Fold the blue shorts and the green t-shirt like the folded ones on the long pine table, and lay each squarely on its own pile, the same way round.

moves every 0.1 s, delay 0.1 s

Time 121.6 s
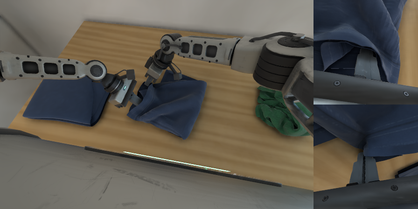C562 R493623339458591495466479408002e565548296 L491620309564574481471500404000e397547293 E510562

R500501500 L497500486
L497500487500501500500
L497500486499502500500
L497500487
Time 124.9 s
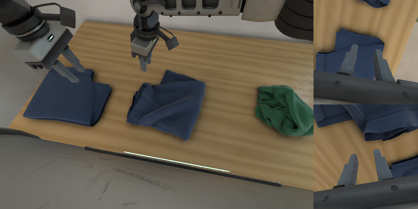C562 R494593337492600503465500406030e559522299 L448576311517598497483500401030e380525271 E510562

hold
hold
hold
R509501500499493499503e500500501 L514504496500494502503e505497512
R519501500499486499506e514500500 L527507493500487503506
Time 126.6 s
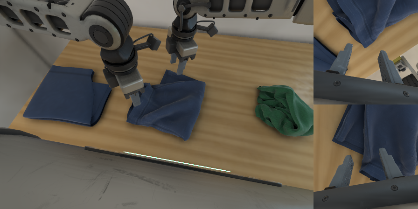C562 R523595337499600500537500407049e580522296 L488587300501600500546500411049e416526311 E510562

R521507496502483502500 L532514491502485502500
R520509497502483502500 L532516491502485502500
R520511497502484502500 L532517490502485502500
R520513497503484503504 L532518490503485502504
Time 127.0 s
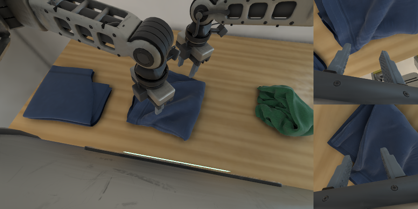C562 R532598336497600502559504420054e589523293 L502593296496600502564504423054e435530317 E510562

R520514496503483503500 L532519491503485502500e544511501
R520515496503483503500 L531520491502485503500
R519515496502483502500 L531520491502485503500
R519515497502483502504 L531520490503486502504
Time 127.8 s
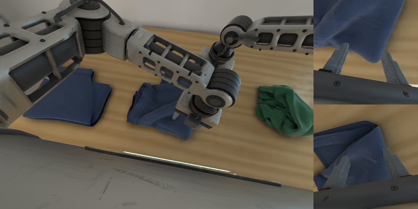C562 R549610333486599507589515457062e605530283 L528610288486599506590515458062e471542313 E510562

hold
hold
R501504499500500499508 L502504499500500499508
R502509498499500499516 L504509498500500499516
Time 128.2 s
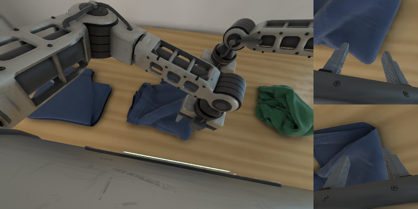C562 R550611332486599506591515461062e606530282 L530611287486599506591515461062e473543313 E510562

R502512498499500498500 L505512498499500498500
R502513499 L504513498
R501517499e496504503 L502517499
R500520500e494507503 L501520500e502507497
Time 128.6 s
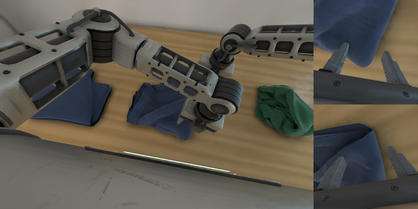C562 R550615332488599505591513461078e605532283 L532615287488599505591513461072e473546312 E510562

R500518500 L500518500
R500514500 L500514500
R500510500 L500510499
R500507500 L500507500
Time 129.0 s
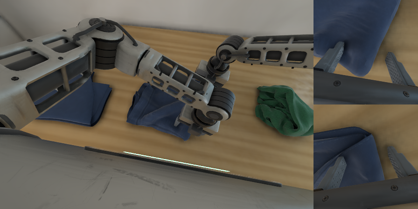C562 R551623331488599505591513461078e603535284 L532623286488599505591513461078e474550310 E510562

hold
hold
hold
hold
R498500501500500500493 L498500501500500500493
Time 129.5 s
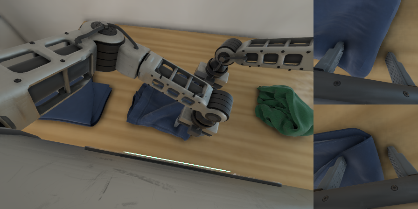C562 R551624332488599505591513461078e603536284 L532624286488599505591513461078e474550310 E510562

R497500501500500500486 L496500502500500500486
R496500502500500501500 L496500502500500501500
R497500502500500501493 L497501502501500501493
R496500502501500502500 L497501502501500501500
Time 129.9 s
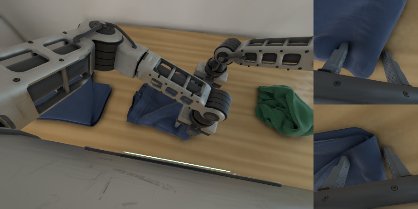C562 R550624332488599505591513461064e602536284 L531624287488599505591513461064e473550310 E510562

R496500501501500502493 L496500502501500502493
R496500502501500502500 L496500502
R496500502501500502493 L496500501501500502494
R496500502501500502500 L496500502501500503500
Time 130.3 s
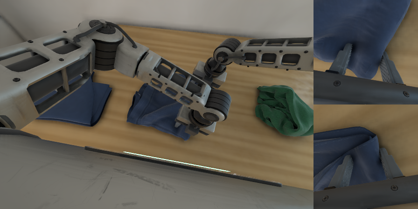C562 R548624333485599506591516461050e602537284 L529624288485599507591516461050e473550310 E510562

R496501501501500503493 L496500501501500503493
R496501502501500503500 L496501502501500503500
R497501502502500504493 L496501502501500503492
R496500502502500504500 L496500502502500504500
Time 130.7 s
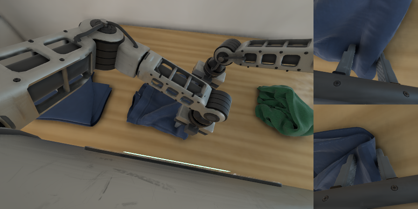C562 R546624333481598508590520461037e602538284 L528624288481598508590520461037e474550310 E510562

R497501501502500505492 L496500501502500505493
R496501502503500506500 L496500502503500506500
R497502502503500507492 L496501502503500507492
R496502502504500508500 L496500502504500509500
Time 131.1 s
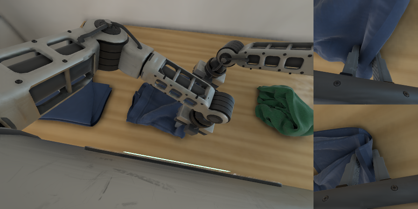C562 R545624334474596511588528462024e605539282 L526624289475596511588528462024e477549309 E510562

R496502502504500509500 L496500501504500510500
R498502501503501507500 L498500501503500507500
L499501500
R500502500500500500500
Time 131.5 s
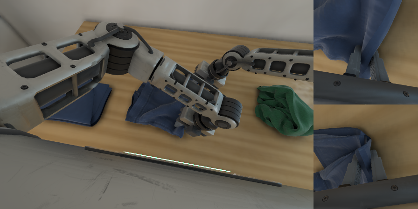C562 R543624335463592516584540463018e608542279 L525624290463592516584540464017e482549307 E510562

R499502501500499500491 L499500500499500500491
R499501501500500500491 L500500500499500500491
R500502500500500500491 L500501500500500500494
R500502500500500499492 L500501500500500500494
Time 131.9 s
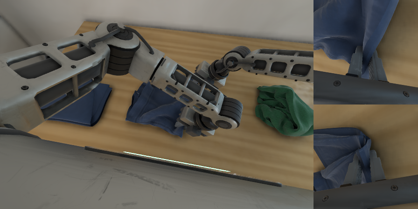C562 R543623335463591517584541463015e608542278 L525624290463591516584541464013e482549307 E510562

R500502500499500499493 L500501500500500500494
R500503500499500499493
R501503500500500500500
hold
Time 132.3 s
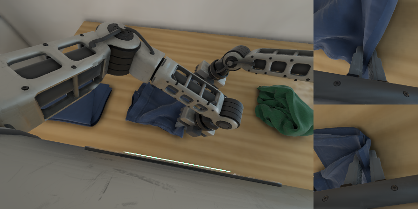C562 R543623335463591516584540463014e608542279 L525624290463591517584541464011e483549306 E510562

hold
hold
hold
R498492501499500499500 L496490502499500499500
R495481502499500498500 L493479503499500498500
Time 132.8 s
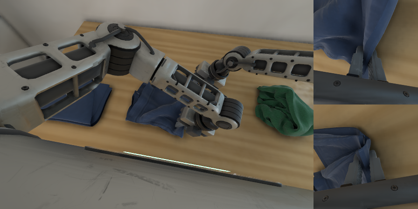C562 R543623335462591517584541464014e608542278 L525624290463591517584541464011e483549307 E510562

R493474504499500497500 L492474504499500498495e487482512
R493473504 L492474504499500498495
R493473504499500498500 L492474504499500498495
R493474504499500497500 L492474504499500498500
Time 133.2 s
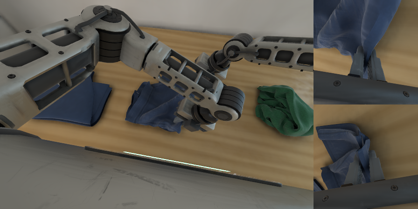C562 R541614336465593515585538463013e608536280 L522614291466593515585538463009e478543311 E510562

R491475504498500496500 L490475504498500497500
R489476505498500496500e488483511 L489476504498500496500
R488476505498500496500 L489476504498500496500
R487476505498500496500 L489477504498500496500
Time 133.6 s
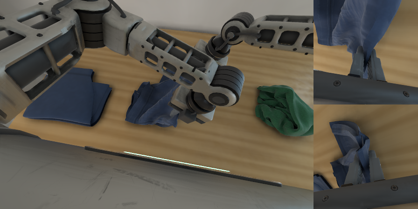C562 R537604337470595513587533462013e604531283 L518604293470595513587533462009e470538315 E510562

R488477505498500495500 L488477505498500496500
R488476506498500495500 L487476505498500496500
R487475505499500496500 L487476505498500496500
R488475505499500496500 L488476504498500496500
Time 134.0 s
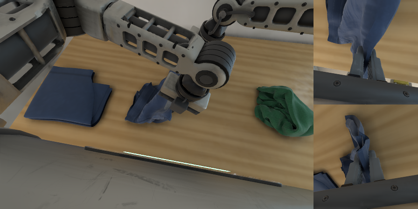C562 R532594339477597510589525461013e598525288 L513594295476597511588526461009e460533317 E510562

R490476504498501496500 L489476504498500496500
R491476504498501496500 L489476505498501497500
R491475504498501497500 L489476505498502497500
R492475503499502497500e492493502 L489475505499502497500e480479499
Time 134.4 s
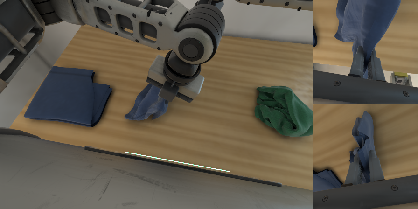C562 R527584341483598508590519460013e592519291 L508584297482598508589519460009e450528319 E510562

R492475503499502497500e486484503 L489475504499502497500e480473498
R493476503498502497500 L489475504498502497500e479479497
R492474504498502497500 L489475504498502497500e481485496
R492476503499502497500 L489476505498501497500
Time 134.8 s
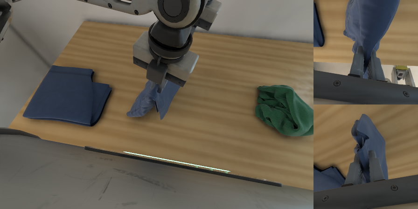C562 R524572343487599506589514457013e586512293 L503572299487599506589514457009e441518318 E510562

R493475503499502497500 L490476505499501497500
R494476503499502497500 L490477504499502498500
R496485502499501498500 L494485503
hold
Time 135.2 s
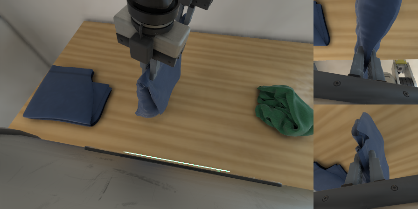C562 R521562344491600504588510454013e580507294 L499562301492600505588509454008e434514316 E510562

L500500500500500500500
R500500500
hold
hold
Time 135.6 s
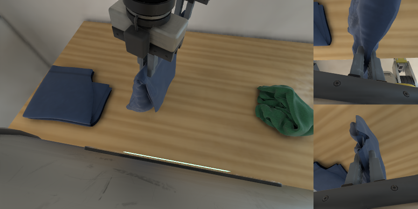C562 R520560344492600504588509454013e579506294 L498561301492600505588509454008e433513316 E510562

hold
hold
R500500500
hold
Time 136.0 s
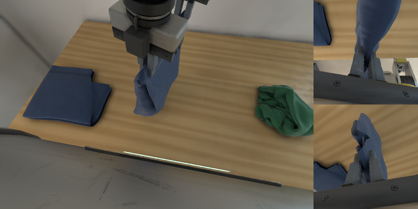C562 R520561344492600504588509454013e579506294 L498561301492600504588509454008e433513316 E510562

hold
hold
hold
hold
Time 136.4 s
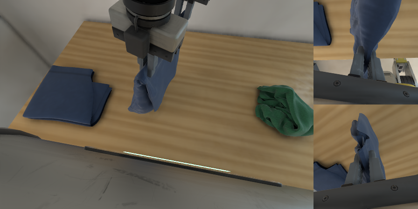C562 R520561344492600504588509454013e578506294 L498561301492600504588509454008e433513316 E510562

hold
hold
hold
hold
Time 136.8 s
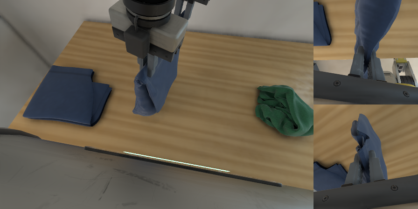C562 R520561344492600504588509454013e579506294 L498561301492600504588509454008e433513316 E510562

hold
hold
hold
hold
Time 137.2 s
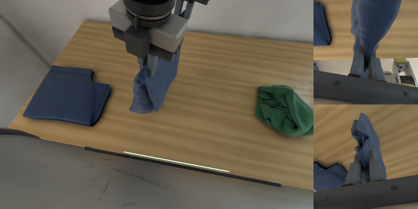C562 R520561344492600504588509454013e579506294 L498561301492600504588509454008e433513316 E510562

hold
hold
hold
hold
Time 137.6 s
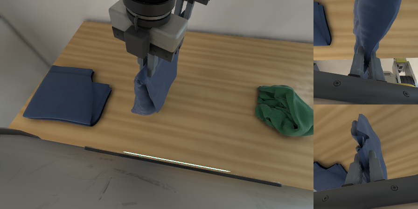C562 R520561344492600504588509454013e579506294 L498561301492600504588509454008e433513316 E510562

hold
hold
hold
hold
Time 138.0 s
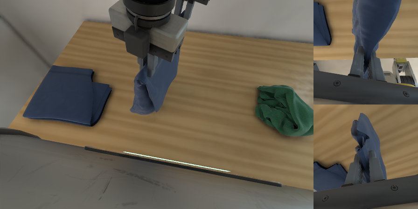C562 R520561344492600504588509454013e579506294 L498561301492600504588509454008e433513316 E510562

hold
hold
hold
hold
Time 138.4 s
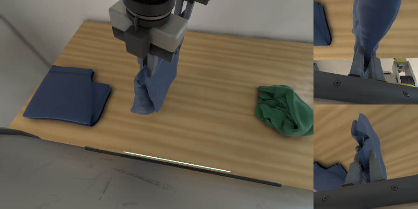C562 R520561344492600504588509454013e579506294 L498561301492600504588509454008e433513316 E510562

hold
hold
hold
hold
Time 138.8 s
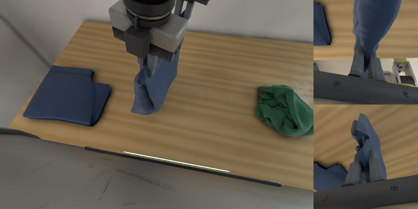C562 R520561344492600504588509454013e579506294 L498561301492600504588509454008e433513316 E510562

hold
R504497498500506500500 L497496504500505500500
R508494495501511501500 L493494508501511501500e491493497
R510492493501514501500 L492492509501513501500e490484494
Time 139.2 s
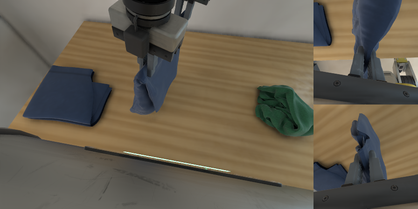C562 R521560344492600504587509451013e579506294 L498560302492600505587509451008e432513316 E510562

R510492493501514501500 L492492509501514502500
R510492494501513502500 L491492510502514502500
R510492494501513502500 L491492510502513501500
R510492494501513501500 L491492509502513501500
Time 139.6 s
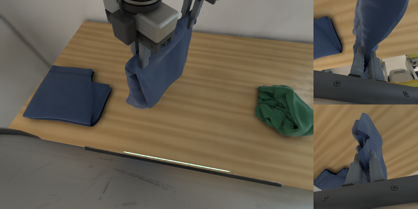C562 R525557341492599508575512435012e585503291 L494557306491599508575512435008e428509314 E510562

R509492494501514501500 L492492509501513501500e490493495
R509493494501514501500 L493493509501514502500e491488494
R509494493501513501500 L494493509501514502500e492489494
R509494493502513501500 L495494510502513502500
